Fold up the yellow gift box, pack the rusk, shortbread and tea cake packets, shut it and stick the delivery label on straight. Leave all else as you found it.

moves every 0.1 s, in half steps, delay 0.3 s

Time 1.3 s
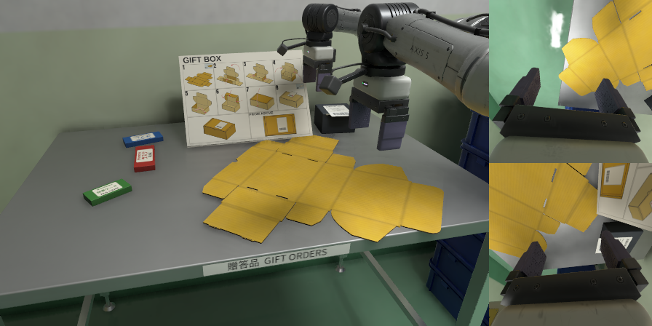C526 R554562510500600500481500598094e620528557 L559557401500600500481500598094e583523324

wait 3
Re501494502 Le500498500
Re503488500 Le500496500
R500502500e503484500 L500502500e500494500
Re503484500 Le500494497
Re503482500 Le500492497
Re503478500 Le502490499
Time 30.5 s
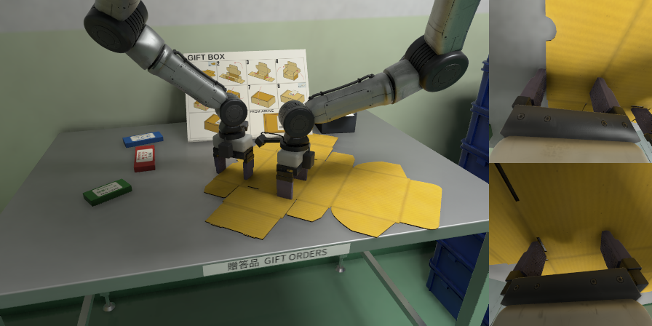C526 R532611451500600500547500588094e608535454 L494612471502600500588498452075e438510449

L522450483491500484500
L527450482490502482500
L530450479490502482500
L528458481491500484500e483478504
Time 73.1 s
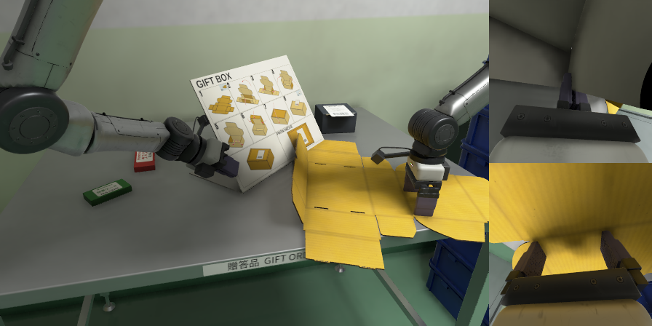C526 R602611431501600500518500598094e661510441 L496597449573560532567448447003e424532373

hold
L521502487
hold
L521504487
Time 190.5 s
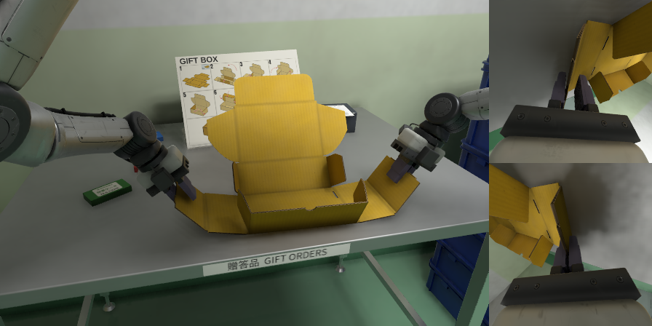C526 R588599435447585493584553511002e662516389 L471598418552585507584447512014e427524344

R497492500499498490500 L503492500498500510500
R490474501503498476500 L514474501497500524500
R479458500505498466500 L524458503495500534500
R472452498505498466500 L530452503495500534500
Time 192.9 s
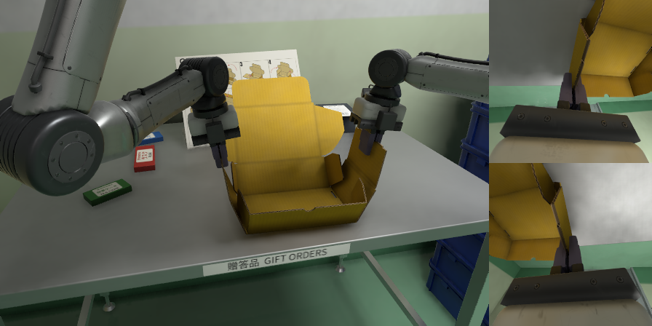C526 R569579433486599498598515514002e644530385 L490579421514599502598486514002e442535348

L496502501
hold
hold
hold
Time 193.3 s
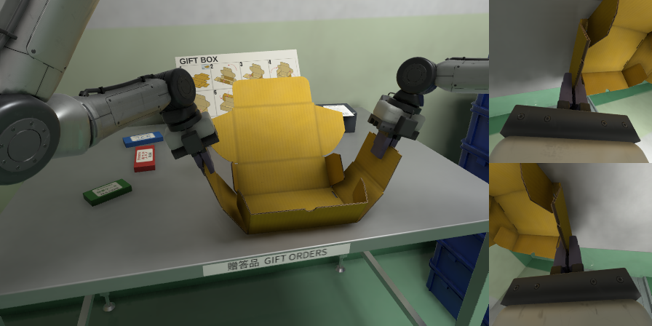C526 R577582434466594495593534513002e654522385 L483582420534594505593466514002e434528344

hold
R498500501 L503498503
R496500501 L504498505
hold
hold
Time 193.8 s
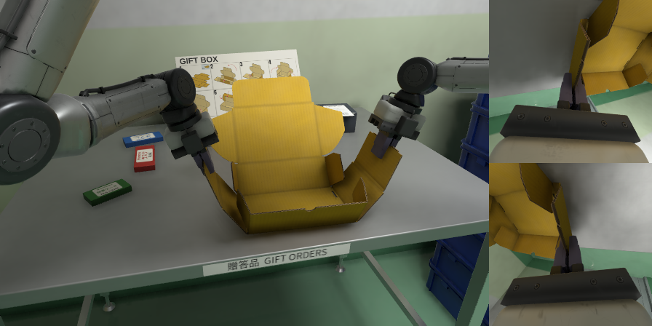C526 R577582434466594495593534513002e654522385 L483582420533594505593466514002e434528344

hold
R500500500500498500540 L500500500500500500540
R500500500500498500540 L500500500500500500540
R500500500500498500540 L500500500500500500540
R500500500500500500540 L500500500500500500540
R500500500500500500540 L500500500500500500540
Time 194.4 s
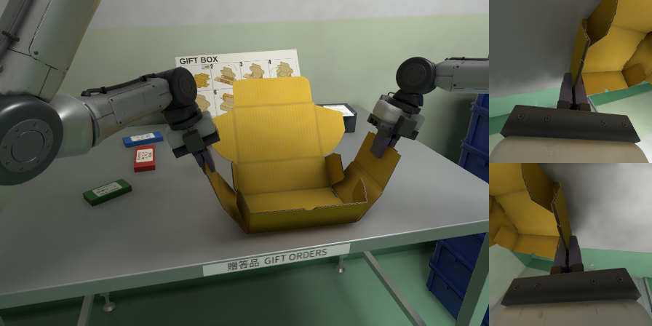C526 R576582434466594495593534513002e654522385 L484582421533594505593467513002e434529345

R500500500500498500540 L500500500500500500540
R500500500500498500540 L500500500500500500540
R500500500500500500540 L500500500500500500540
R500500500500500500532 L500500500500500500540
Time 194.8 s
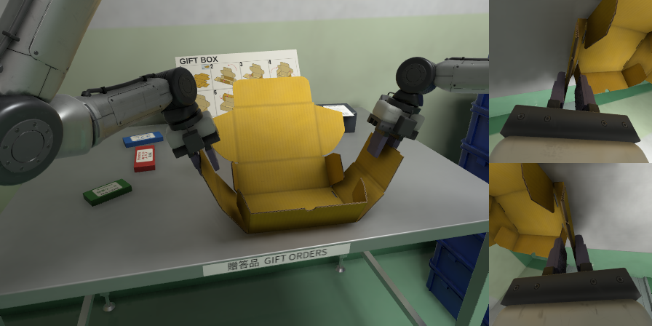C526 R576582434466594495593534513023e654522385 L484582421533594505593467514024e435529345

L500500500500500500540
L500500500500500500539
hold
hold
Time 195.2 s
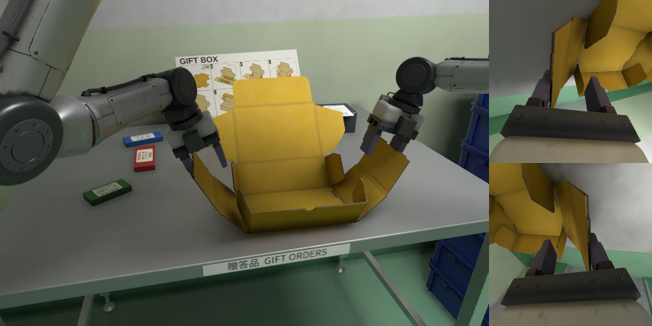C526 R576582434467594495593534514059e654522385 L484582421533594505593467514060e435529345

hold
hold
hold
hold
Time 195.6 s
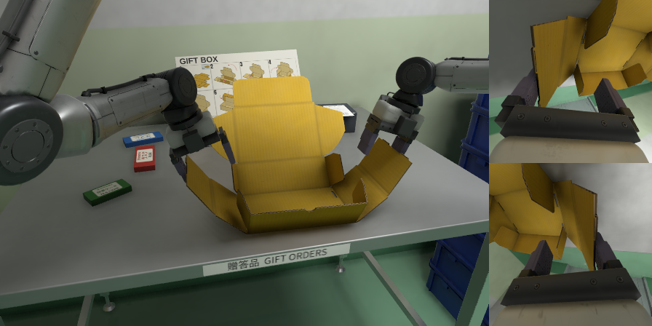C526 R576582434467594495593534514068e654522385 L484582421533594505593467514094e435529345

hold
R500498500
L498498501
R508490501500500503500 L494484500500502500500
R524474503498500504500 L485454497501508502500
R542470506500500506500 L486442499501524504500
R559484510499500508500 L502460506501546510500
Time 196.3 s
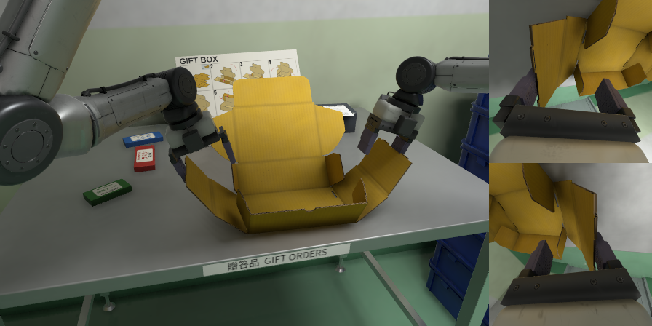C526 R576582434466594495593534514068e654522385 L483581421533594505593467513094e434529345

R570500513499500511500 L519486513502564514500
R576506514498500510500 L527498516503570516500
R573510511498500510500 L526502515504570517500
R569516509498500513500 L523508514506570516500
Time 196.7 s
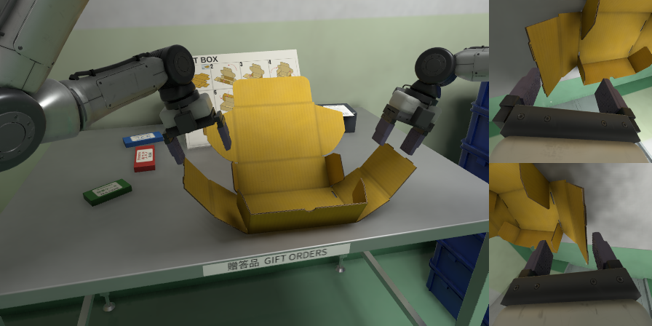C526 R586578435461592495591539513068e662514387 L482572421529596498595471491094e428527349

R560526509496500517500 L524516516509570513500
R538542507497500524500 L523522517510570512500
R514556504497500530500 L523528517512570511500
R493564498497502530500 L523532517514568509500
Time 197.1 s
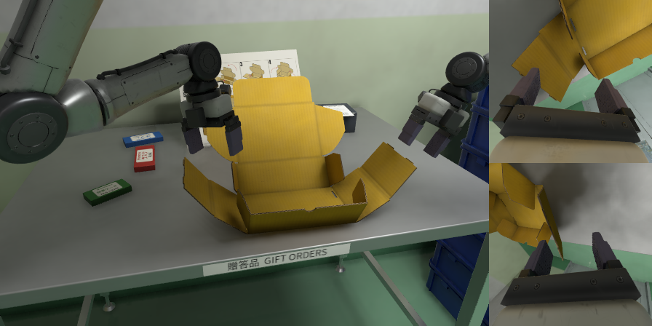C526 R601580438453588493587547513068e673500392 L488574424514599491581484443094e427532366

R473560497497502524500 L526538517514568507500
R451550492497500518500 L523544517514570507500
R449532494498498513500 L516538512512558505500
R470514497 L508520506507530502500
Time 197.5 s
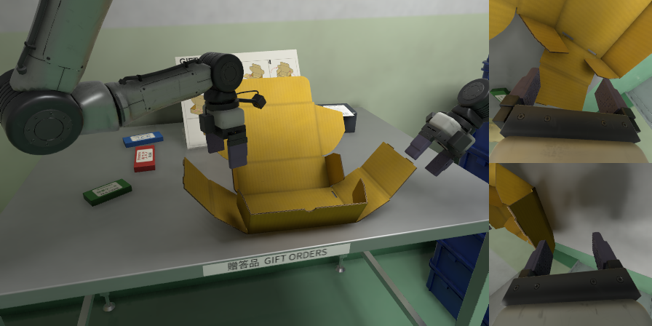C526 R604590438439579491578562511068e673502394 L492579427504600495549494413094e427534378

R493504498
hold
hold
R489490499 L500508497494500500500
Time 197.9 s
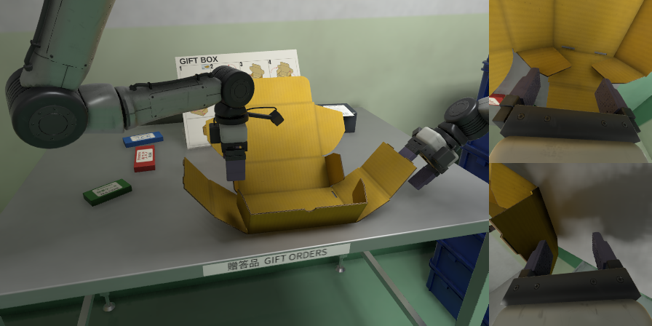C526 R595598437431572490571570510068e665512393 L496586430500600503512503401094e428535384

R479482500 L502516493489500499500
R482484500500498500500 L504514483489502499500
R490492501 L505506475
L508504467494504500500
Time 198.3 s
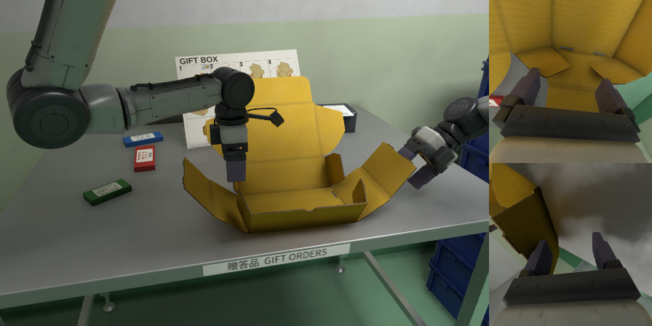C526 R594597437431572490571569510068e665512392 L496587429500600500512500401094e428535384

R499500498 L512506468496506498500
R497498500 L513508475502508499500
R494498500 L514510483506508500500
R480492496500500506500 L515510490504502502500
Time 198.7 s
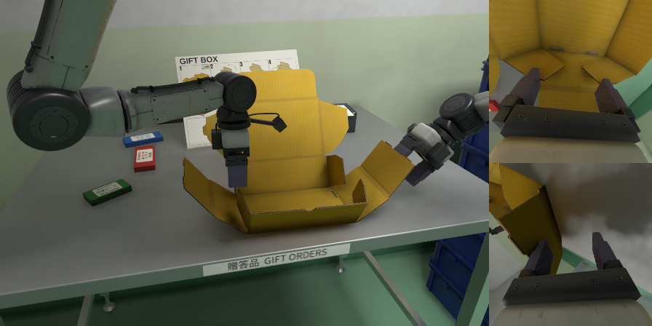C526 R592595437432572489571569511068e666512393 L497588425500600496510496401094e428535383

R465486493498500510500 L517508498501494502500
R457484493498500513500 L517508501500488500500
R458486494499500511500 L517510501499488498500
R475490495 L511510498
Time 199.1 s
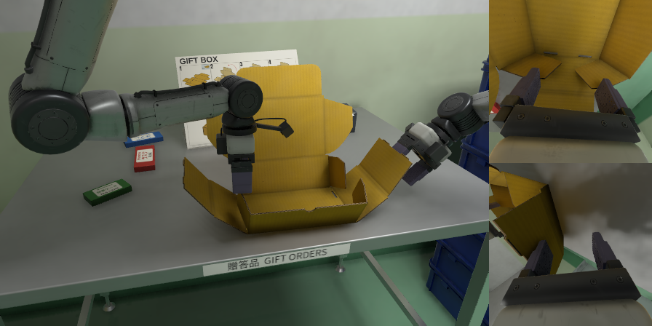C526 R589594436430570489570571511068e665512393 L500589422500600499507499400094e429536381

R490496498500500503500
hold
hold
R483498496500500503500 L502512499500496500460
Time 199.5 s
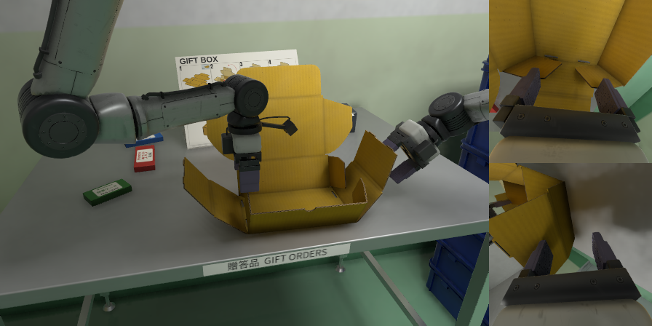C526 R582592436426566489565575510068e663515392 L502589423500600499513499401094e433538381

R465496493498500504500 L501514502500494500460
R452494491498500507500 L501518502500496500460
R457494493498500507500 L501520502
R473496497 L501522502498498501460
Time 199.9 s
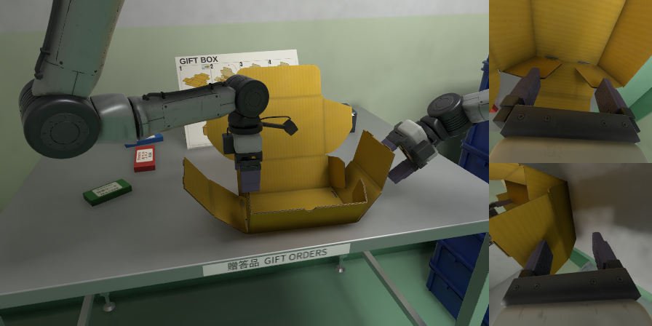C526 R580591435425565489564576510068e662515392 L503589423500600499514499401093e433538381

R493500498 L503522500498500501460
L503524500500500500463
L503522500
R499500498 L502520499
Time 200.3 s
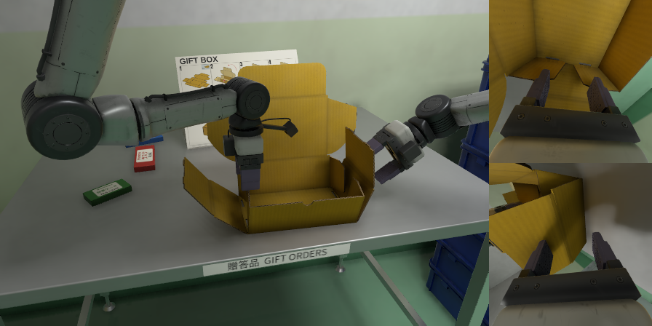C526 R572590434422562488561579509068e659519391 L503591423500600499515499401059e434538381

L503516500503500500500
L500514500
hold
hold
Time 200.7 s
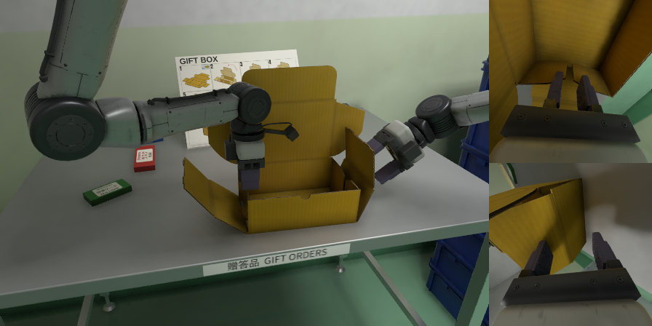C526 R573590434422562488561579509068e659519391 L504593424500600499515499401027e435539381

R475502495500500497500
R450504491502500493500
R434504488503500485500
R437504488505500475500e449540481
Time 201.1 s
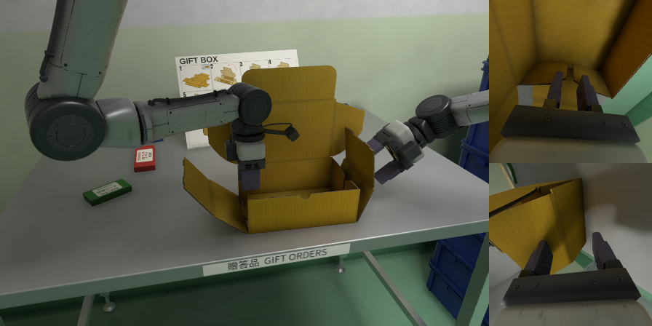C526 R572591434422562488561578509068e658519391 L504594424500600501515501401026e435539381

R441508490505500464500e434546473
R445514489506500455500e418550470
R459522493508500448500
R476526497508500445500
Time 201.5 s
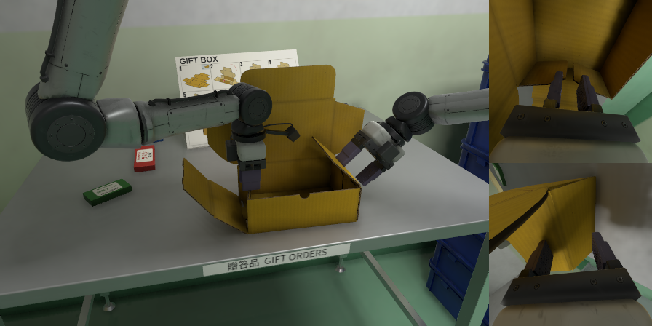C526 R561591432429570489569571511068e651526389 L504594424500600501515501401027e435539381

R490528498508500445500
R494530500508500445500
R497532500510500444500
R499530498509500447500
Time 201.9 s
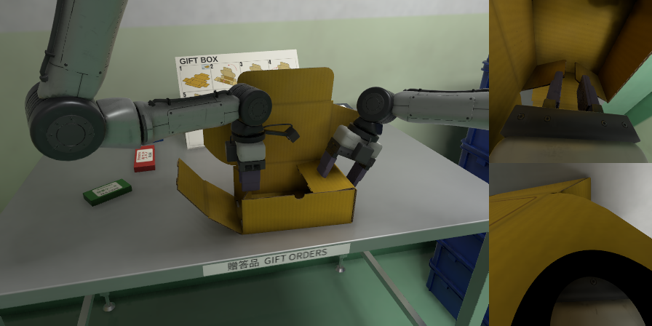C526 R553595431462592494591539514068e635535384 L504594424500600501515501401027e435539381

R502520499505500466500
R502508499501500486500
hold
hold
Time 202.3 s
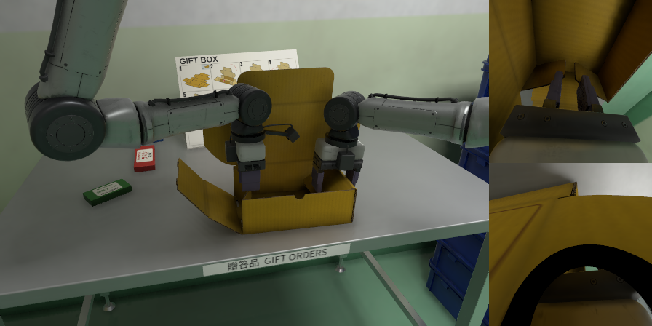C526 R552601431497600500599503515068e621541384 L504594424500600500515500401027e435539381

R508516501500500500460
R517528501500500500460
R520528501500500500460
R517518501500500500460
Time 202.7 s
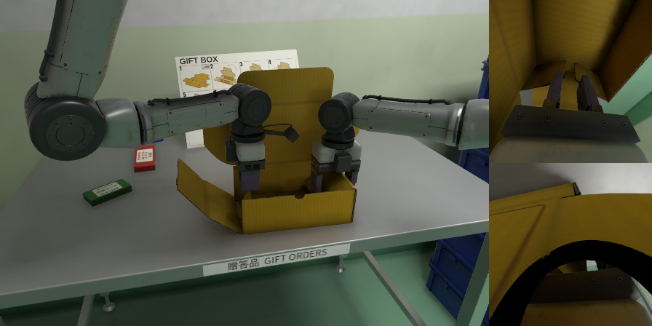C526 R552602431500600500599500514068e618542384 L504594424500600500515500401027e435539381

R511506501502500499460
R508500501500500497460
R507496499500500500465
R506494500
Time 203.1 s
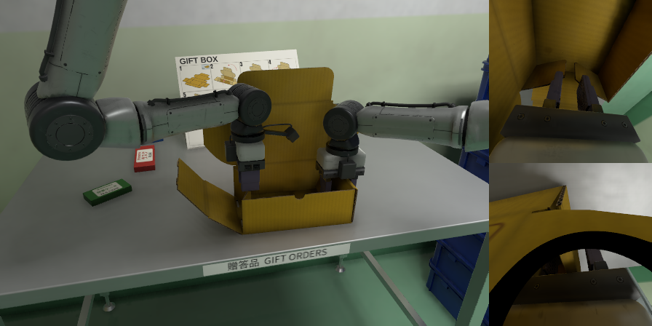C526 R555606431499600500599501514040e620542385 L504594424500600500515500401027e435539381

R506494500
R501492502
hold
hold
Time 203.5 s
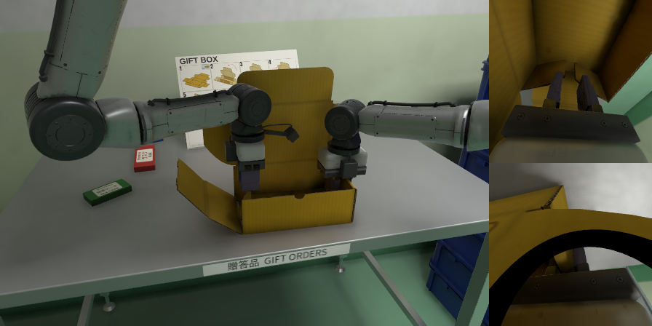C526 R556605431500600500599500514009e621541384 L504594424500600500515500401027e435539381

hold
R500504500501498502508
R500512500
R500516500
R499518498
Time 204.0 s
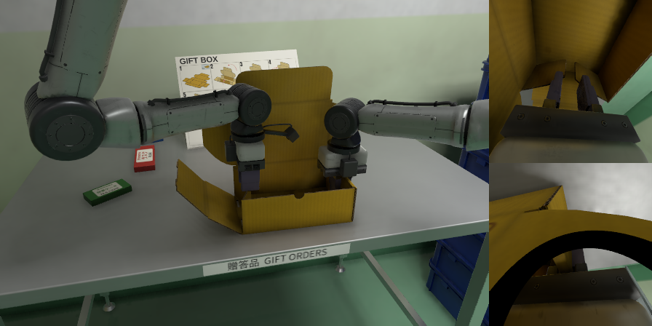C526 R556605431501600500599499514009e620541384 L504594424500600500515500401027e435539381

R499526498
R499530498
R499530498
R499526498500498500500
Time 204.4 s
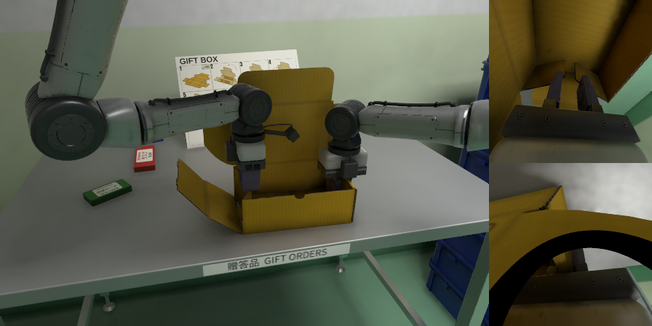C526 R556606431500600500599500514009e620541384 L504594424500600500515500401027e435538381

R499518498
R499510498
hold
hold
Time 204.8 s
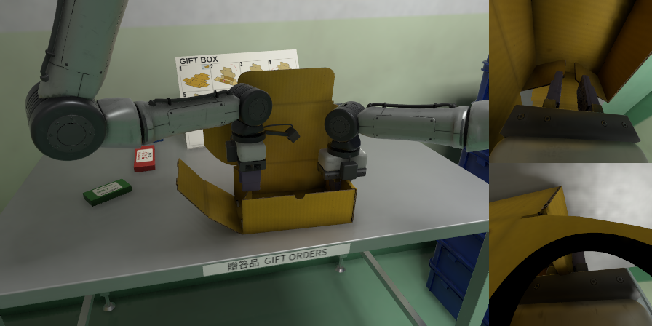C526 R556607431500600500599500514009e620541385 L504594424500600500515500401027e435539381

L497482500500500500540
L494456500500494500500
L482438497500472494500
L462438493499450490500
